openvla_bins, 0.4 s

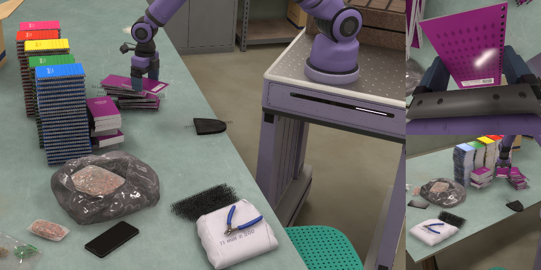R -196 -181 2124, -3 87 49, 49 -41 77, 86. Camera 1074, 4 -87 -49

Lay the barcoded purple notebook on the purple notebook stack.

99 129 99 126 200 169 227
